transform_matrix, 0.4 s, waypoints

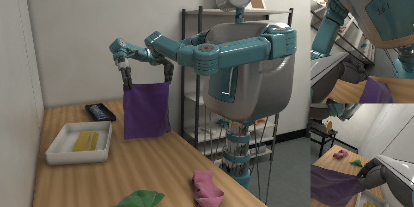R 540 -133 300, -14 23 -96, 34 93 17, 0, tips 16 41 123, 22 56 125, 4 56 125. L 344 -130 300, 0 0 -100, 77 64 0, 0, tips 13 -43 124, 21 -48 125, 3 -44 124. Base. Camera 839 913 532, -36 -89 -29, -92 38 -2
right matrix: -0.931 0.338 -0.140 0.540 0.302 0.926 0.228 -0.133 0.207 0.170 -0.964 0.300; gripper: 0.000; thumb: 0.016 0.041 0.123; index: 0.022 0.056 0.125; middle: 0.004 0.056 0.125
left matrix: -0.637 0.771 -0.002 0.344 0.771 0.637 0.000 -0.130 0.001 -0.001 -1.000 0.300; gripper: 0.000; thumb: 0.013 -0.043 0.124; index: 0.021 -0.048 0.125; middle: 0.003 -0.044 0.124
base: 0.000 0.000 0.000

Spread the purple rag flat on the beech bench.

right matrix: -0.926 0.358 -0.116 0.542 0.325 0.917 0.231 -0.124 0.189 0.176 -0.966 0.267; thumb: 0.018 0.063 0.113; index: 0.020 0.040 0.118; middle: 0.004 0.048 0.121
left matrix: -0.605 0.796 -0.002 0.348 0.796 0.605 0.000 -0.117 0.002 -0.002 -1.000 0.275; thumb: 0.018 -0.068 0.113; index: 0.019 -0.029 0.116; middle: 0.005 -0.039 0.120
